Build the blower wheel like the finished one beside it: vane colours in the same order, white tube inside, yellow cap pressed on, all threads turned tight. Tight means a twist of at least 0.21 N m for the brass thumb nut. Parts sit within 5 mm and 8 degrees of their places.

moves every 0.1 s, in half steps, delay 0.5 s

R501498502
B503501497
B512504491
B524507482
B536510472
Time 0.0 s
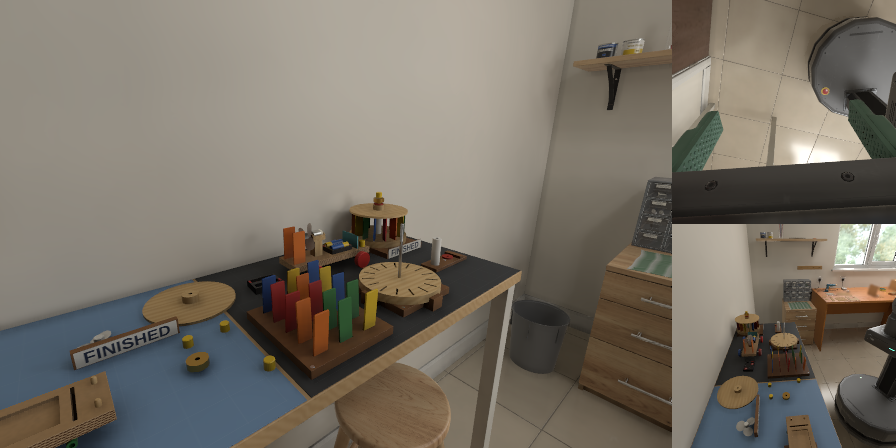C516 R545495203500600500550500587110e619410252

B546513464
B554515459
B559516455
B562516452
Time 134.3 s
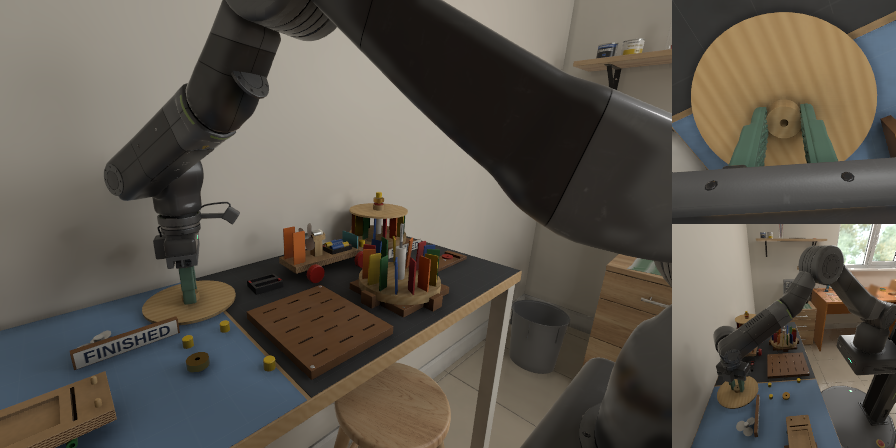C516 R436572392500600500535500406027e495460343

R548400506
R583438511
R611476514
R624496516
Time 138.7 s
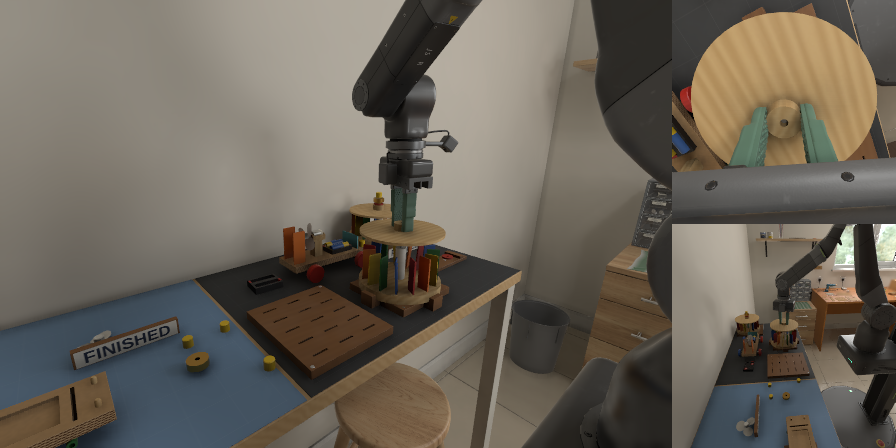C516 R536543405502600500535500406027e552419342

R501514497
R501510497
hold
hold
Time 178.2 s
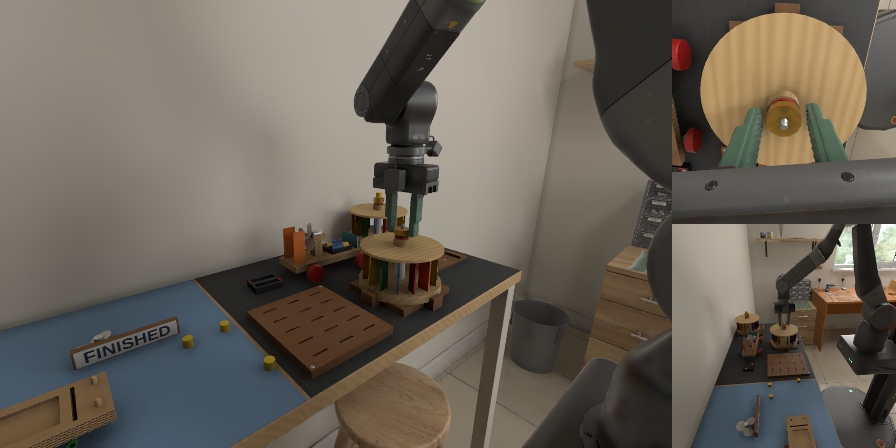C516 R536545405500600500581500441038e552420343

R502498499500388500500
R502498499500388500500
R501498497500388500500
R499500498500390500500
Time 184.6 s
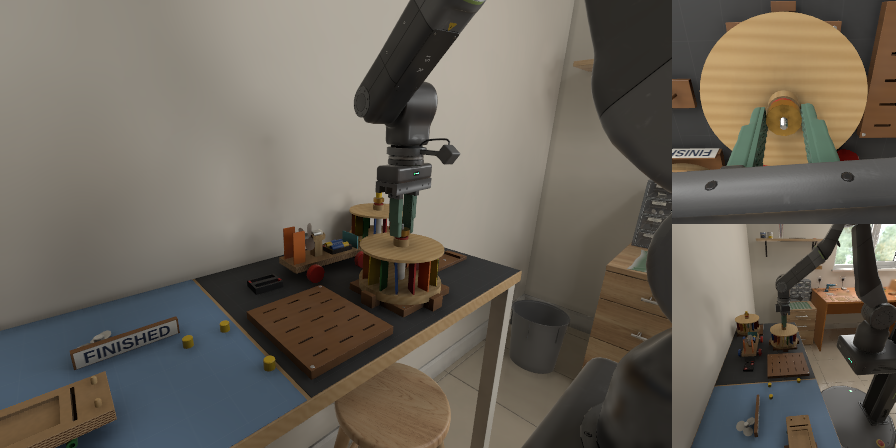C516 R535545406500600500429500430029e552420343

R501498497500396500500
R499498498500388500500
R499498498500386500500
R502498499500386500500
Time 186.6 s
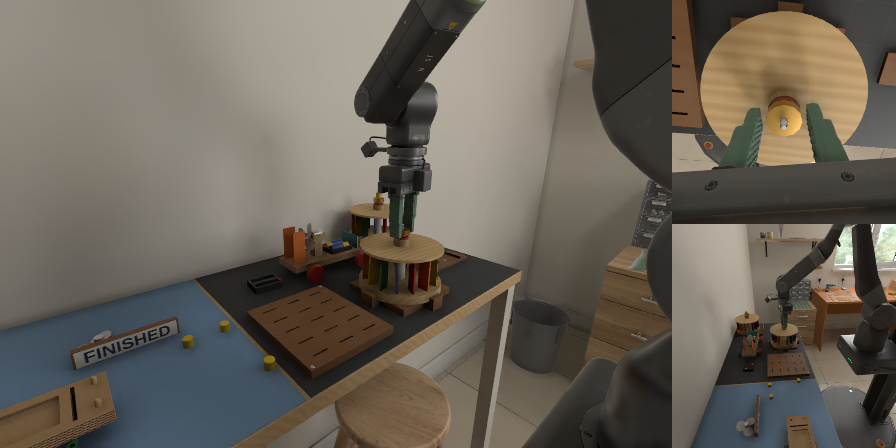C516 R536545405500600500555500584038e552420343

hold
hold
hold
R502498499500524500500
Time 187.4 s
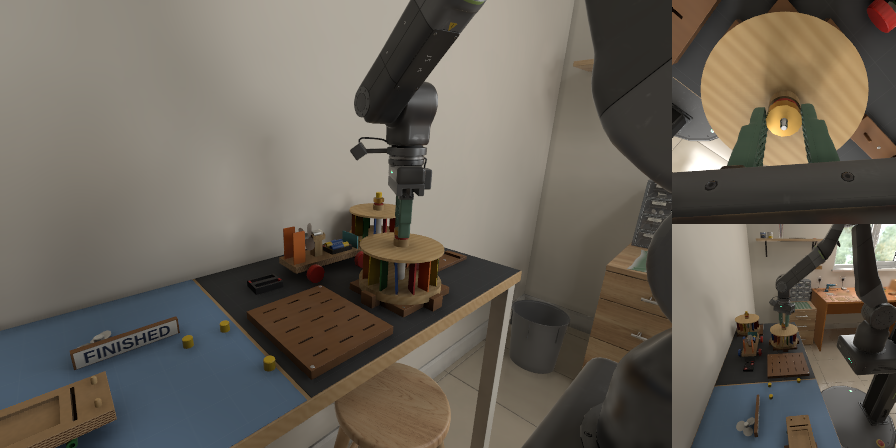C516 R536545405500600500501500600029e552420343

R501500497500614500500
R502500499500616500500
R502500499500616500500
R502500499500614500500
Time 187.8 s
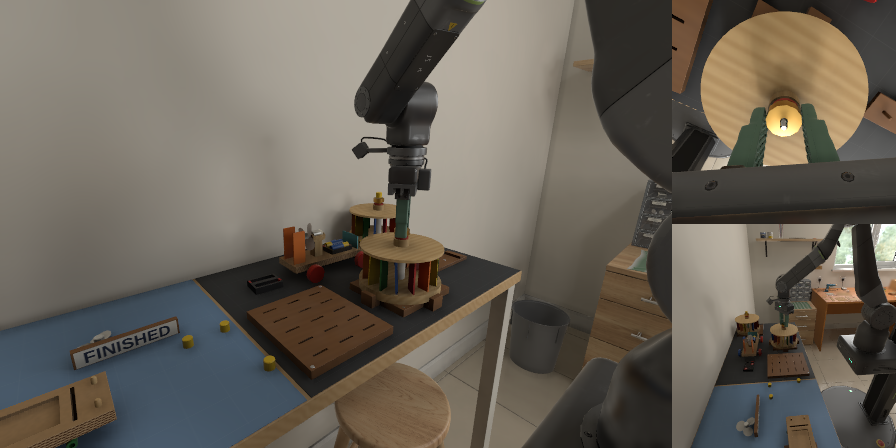C516 R536545405500600500537500593029e552420343

R502500499500614500500
R502500499500616500500
R502500499500616500500
R502500499500614500500
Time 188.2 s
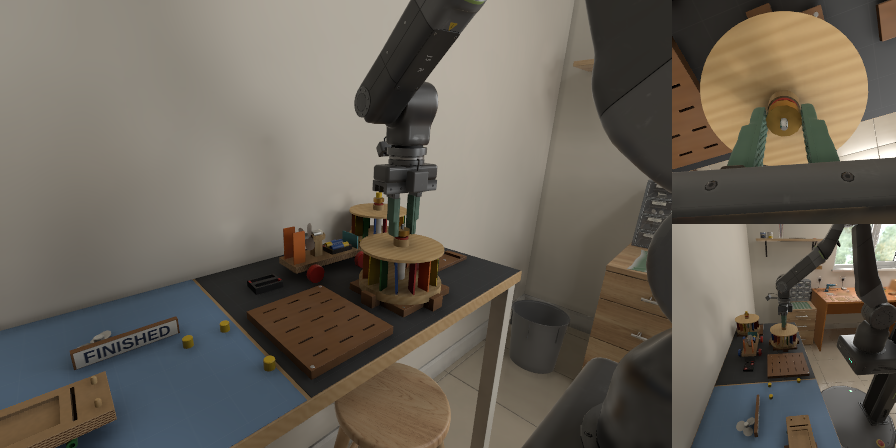C516 R536545405500600500594500534029e552420343

R502500499500614500500
R502500499500598500500
R502500499500576500500
R502500499500546500500
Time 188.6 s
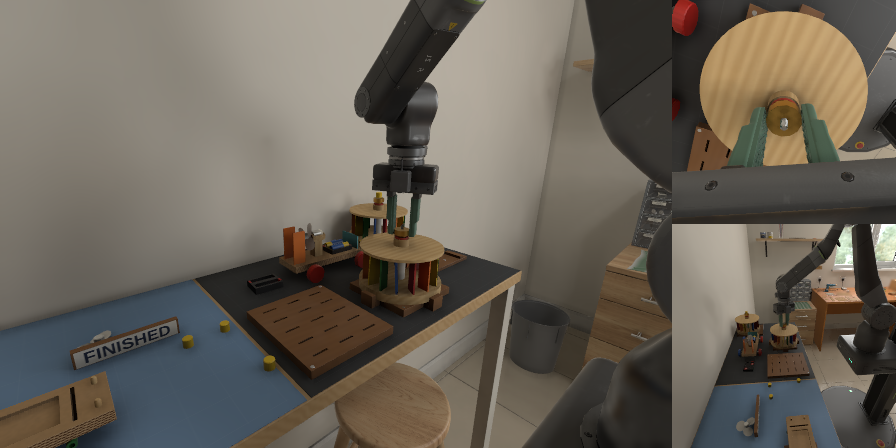C516 R536545405500600500587500451029e552420343

hold
R499500498500504500500
hold
hold
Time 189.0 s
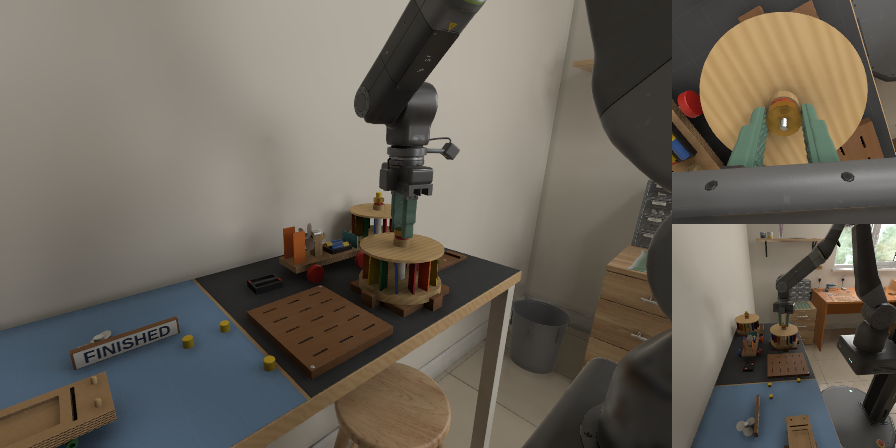C516 R536545405500600500525500403029e552420343

hold
hold
R499500498500524500500
R499500498500548500500
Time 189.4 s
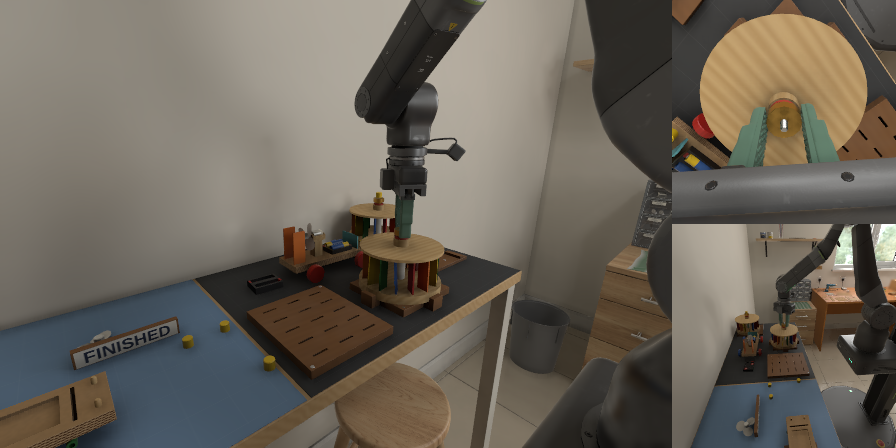C516 R536545405500600500505500400029e552420343

R500500500500556500500
R502500499500552500500
R502500499502534499500
hold
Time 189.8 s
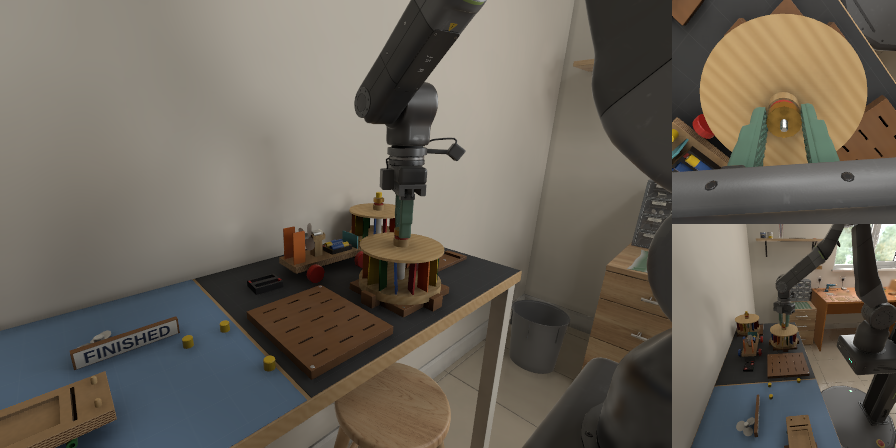C516 R536545405500600500505500400029e552420343

hold
hold
hold
hold
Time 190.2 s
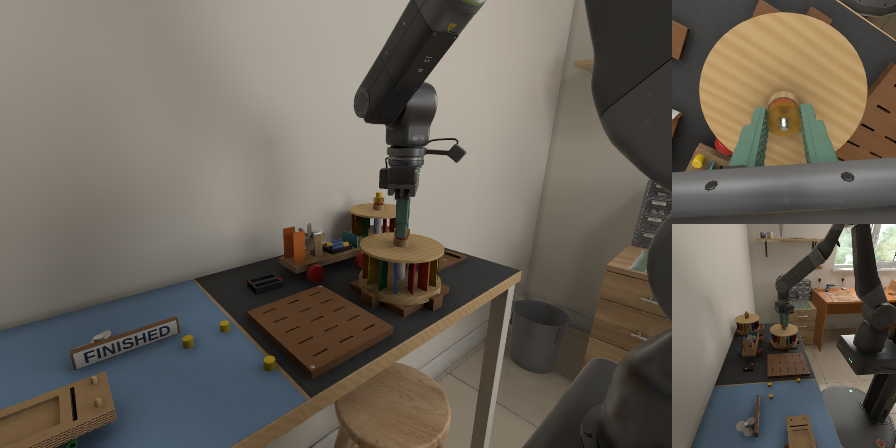C516 R536545405500600499469499405027e552420343

R502500499500510500500
R502500499500518500500
R502500499500522500500
R502500499500522500500
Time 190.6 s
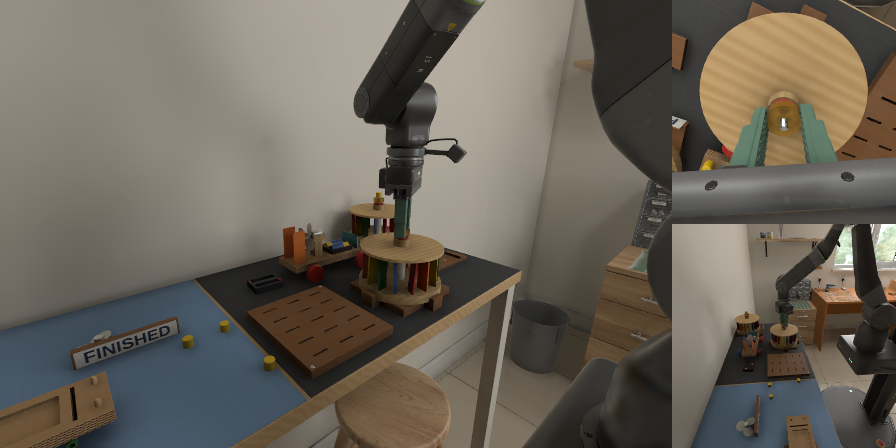C516 R536545405500600500464500407027e552420343

hold
hold
hold
hold
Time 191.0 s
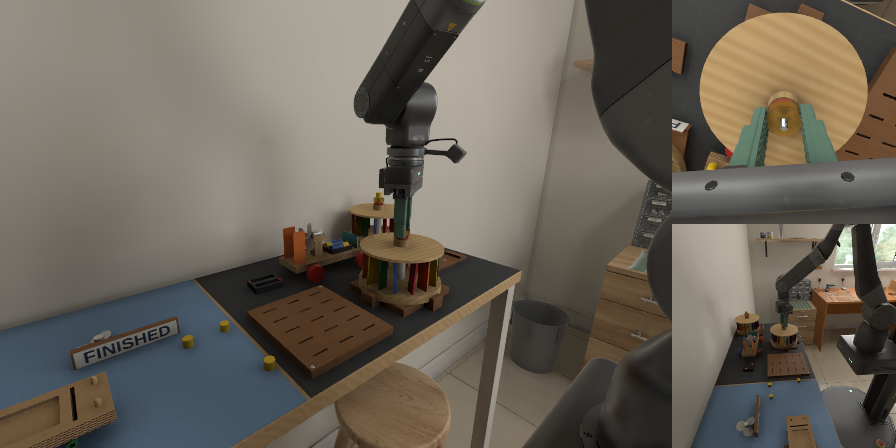C516 R536545405500600500459500409027e552420343

hold
hold
hold
hold
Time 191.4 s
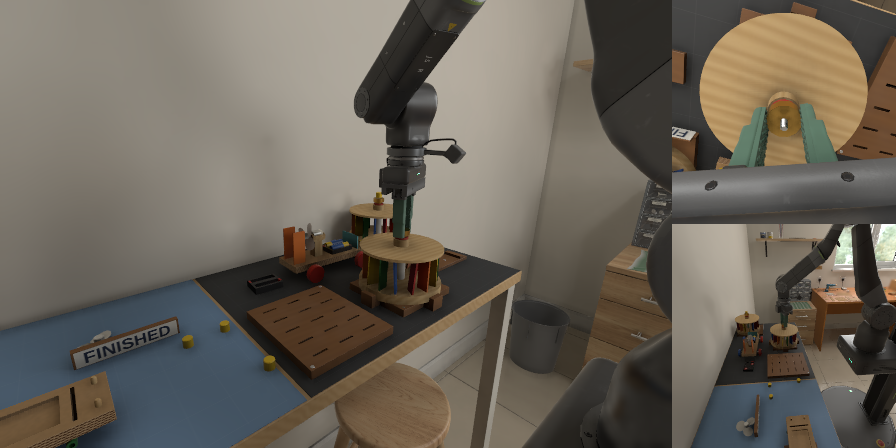C516 R536545405500600500451500413027e552420343

R502500499500504500511
hold
hold
hold
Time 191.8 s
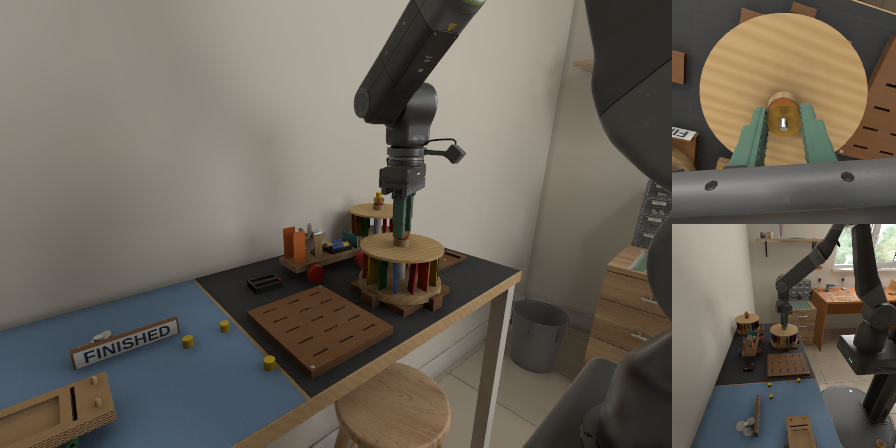C516 R536545405500600500451500413027e552420343

R499492498
R499476498
R493460490502496499500
R478450471502488499500
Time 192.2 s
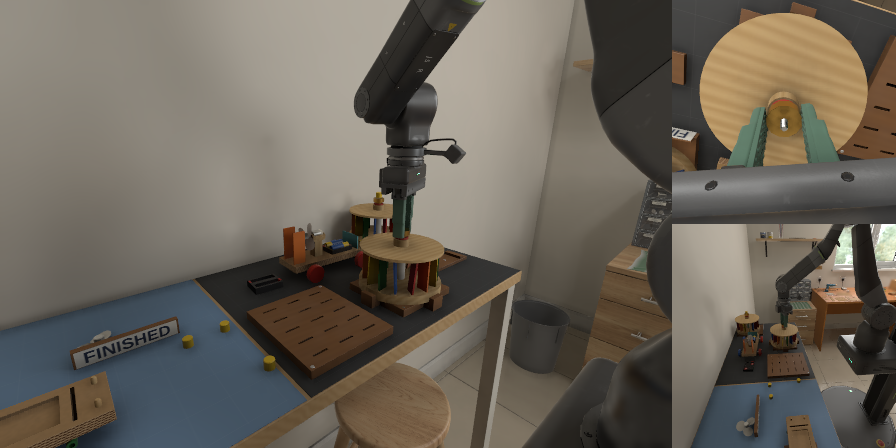C516 R536545405500600500451500413038e552420343

R455454449500482500497
R432472427500478500500
R419492411498478501500
R414500405498478501500
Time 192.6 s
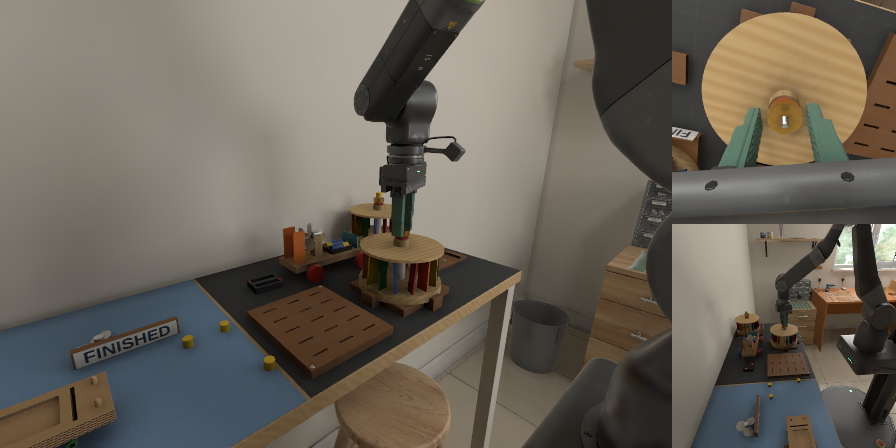C516 R536544406500600500450500414038e553419342

R414500405498478501500
R414498405501476502500
R414500405499476503500
R412500406498478501500
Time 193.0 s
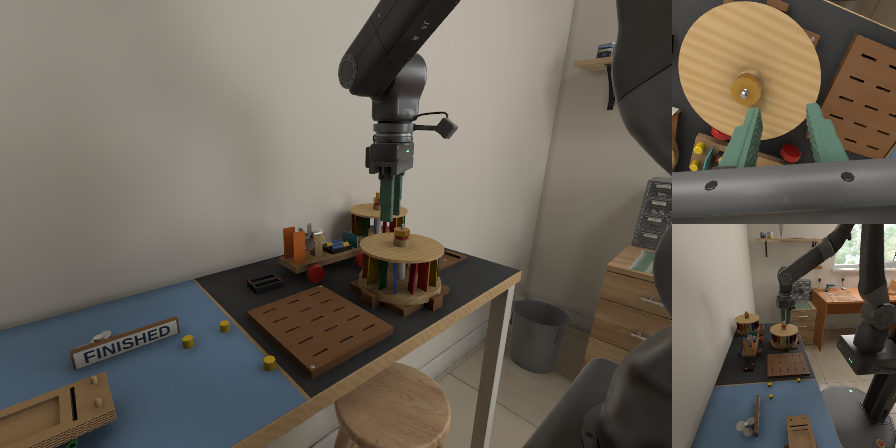C516 R526535396501600501460501408038e553415331

R413504408498478501497
R416516409498474501500
R427540421498474501500
R452578448498474501500
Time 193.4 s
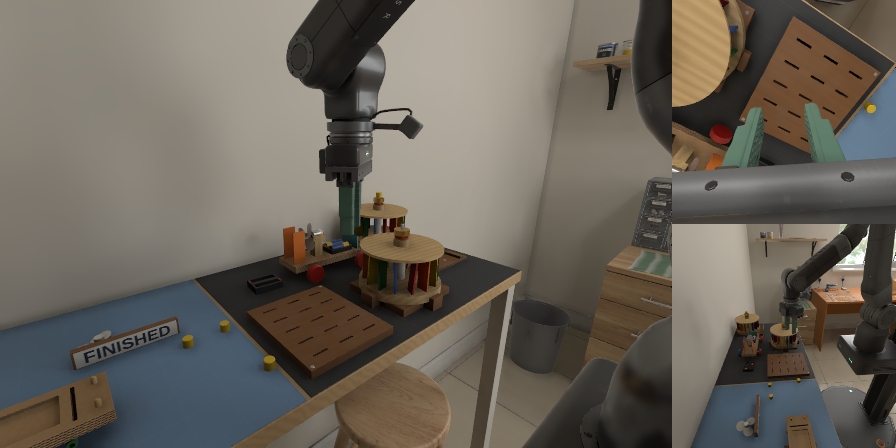C516 R508535376501600501477501403035e549413321

R475606475499474503500
R491616491499476503500
R499602498500482500497
R504572498500490500497
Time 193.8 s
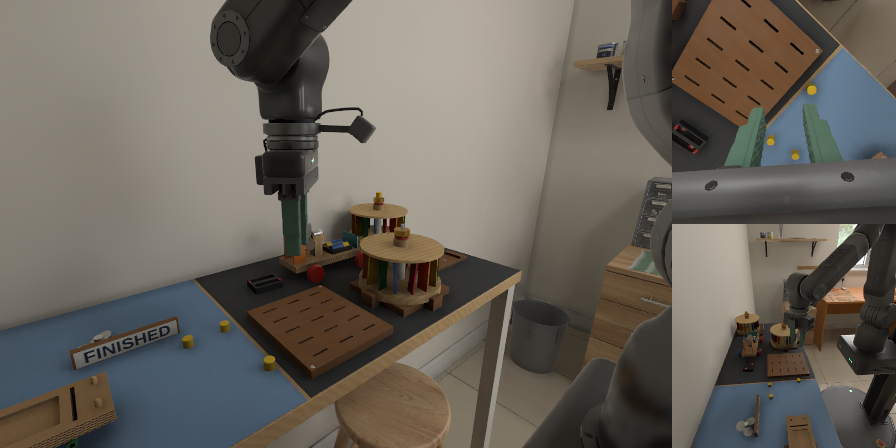C516 R489536356501600500494500400032e542414314

R502540499499496503497
R503516501499498503497
R503502501500500500497
hold
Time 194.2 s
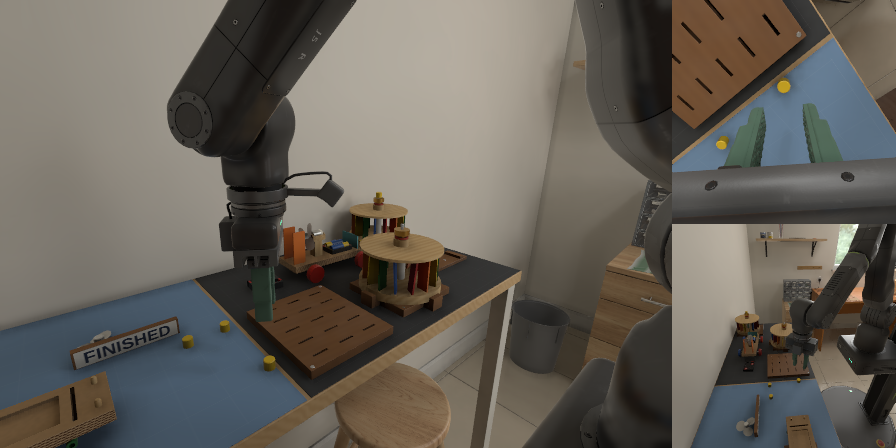C516 R482556348500600500513500401032e525422317

R502498499
hold
hold
hold
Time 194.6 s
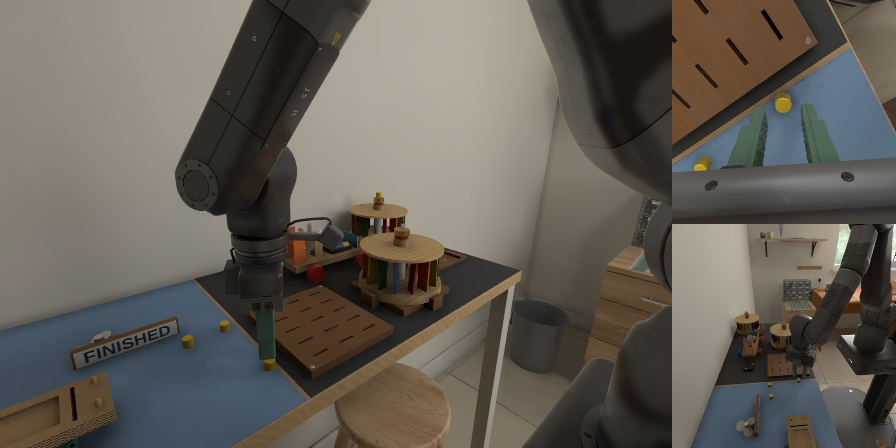C516 R482567348500600500518500402029e517428320

hold
hold
R503498501
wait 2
R503514501
R502528499
R500532500
R502526499500500500471
R503514501
hold
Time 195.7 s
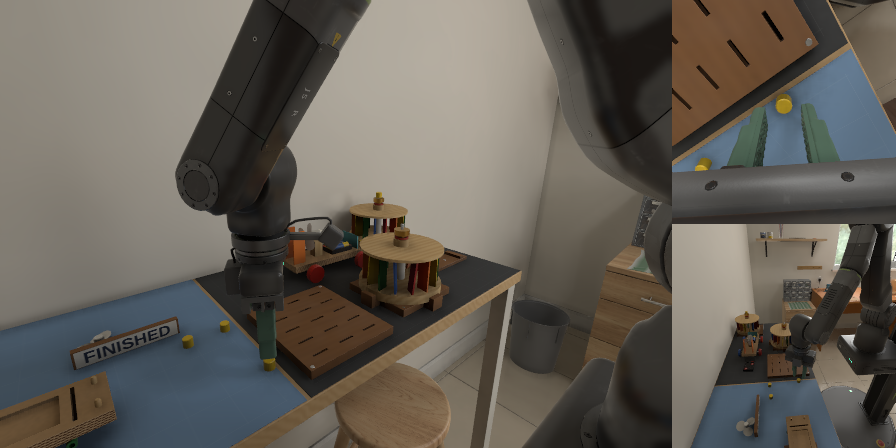C516 R482567349500600500518500402029e517428320

hold
hold
hold
R502496499
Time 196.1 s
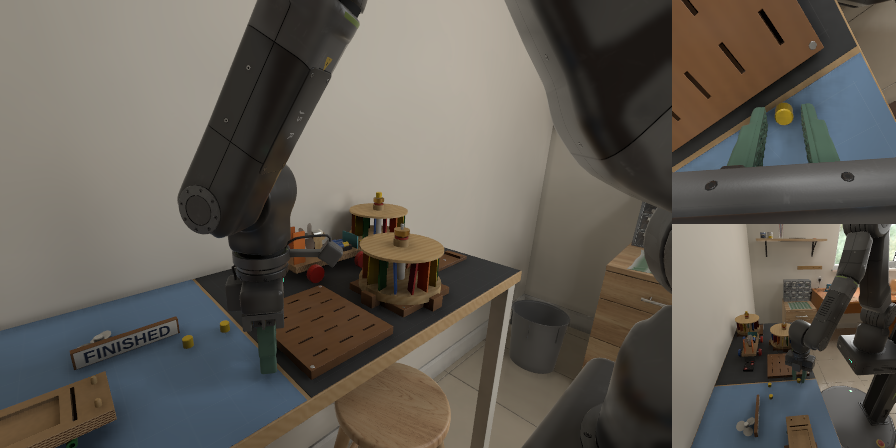C516 R482573349501600500518500402029e512432321

R502482499
R502462499
R502428499
R502398499
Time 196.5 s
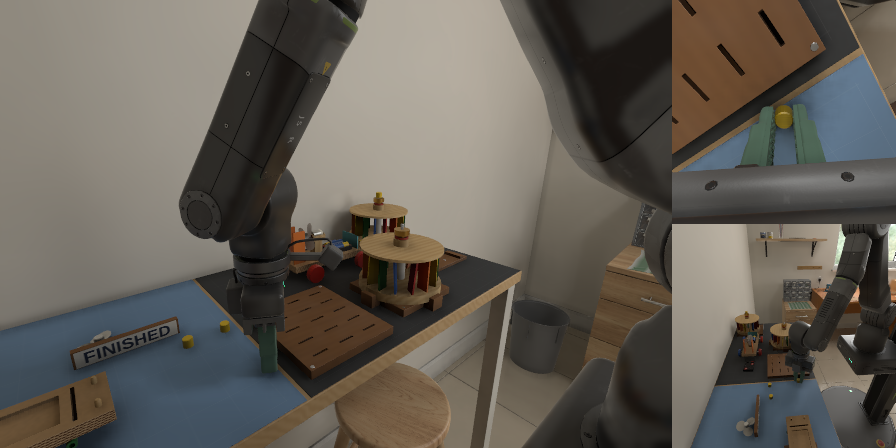C516 R482574349500600500518500402015e512432322

R503380501
R506376503
R526388523
R546408548
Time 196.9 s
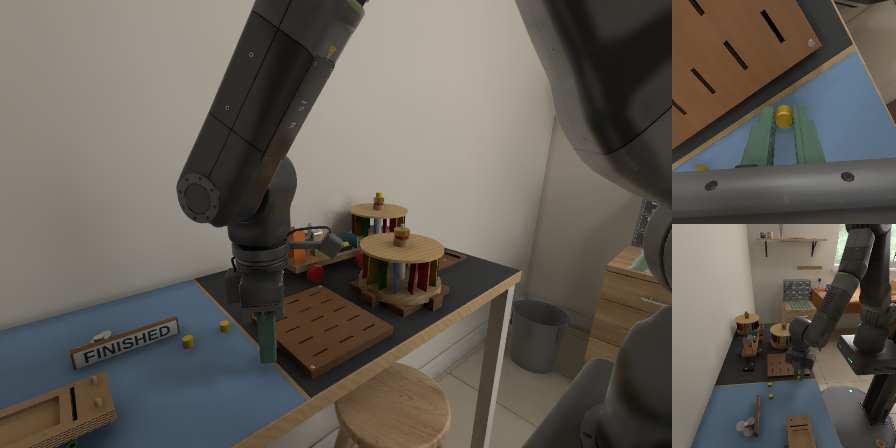C516 R482568349501600500518500402015e515430321

R567446571
R583478585
R590496593
R590500593
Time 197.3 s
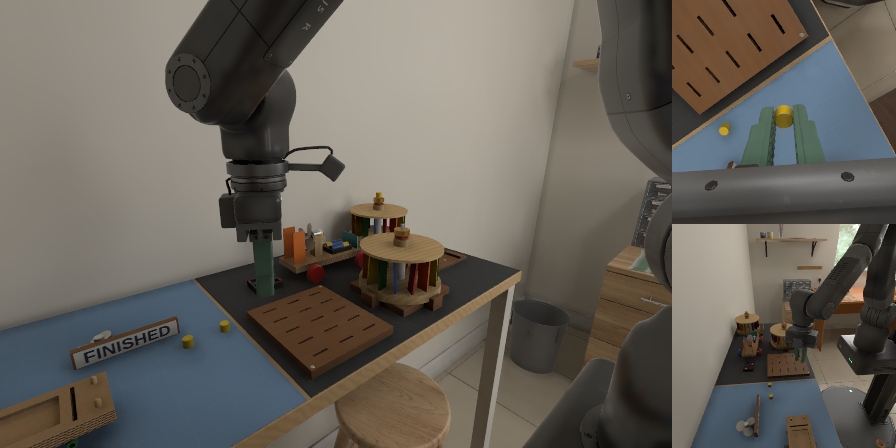C516 R483543349500600500518500402015e533418314

R590502593
R590502593
R590502593
R590502593
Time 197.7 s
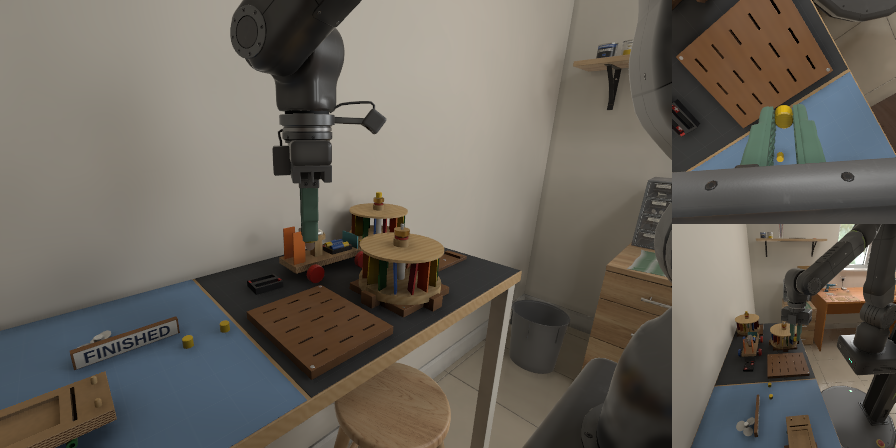C516 R498533365500600499518499402015e547413316

R586502590
R577504582
R553516553
R527526526
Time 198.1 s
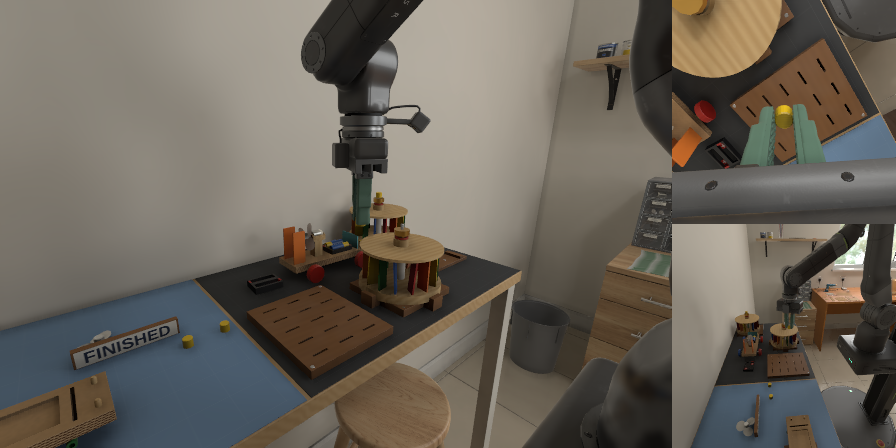C516 R517533385500600499518499402015e552413324

R509518509
hold
hold
hold
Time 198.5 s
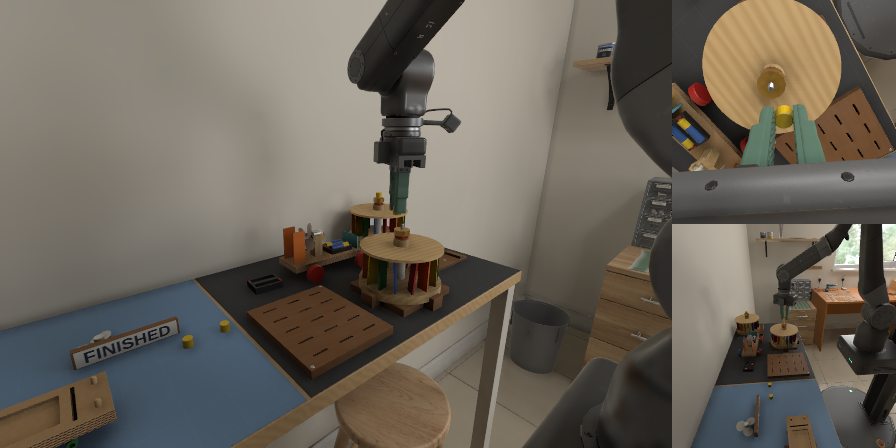C516 R534534403500600499518499402015e555416334

R499500498
hold
R498500496
R498500496
hold
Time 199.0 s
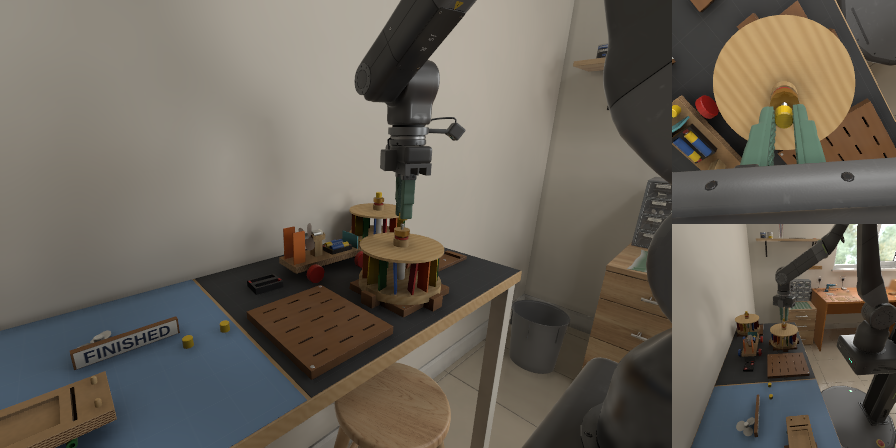C516 R536537406500600500518500402015e555417338

hold
R502506499
R502512499
R502514499
R501510497
R501510497
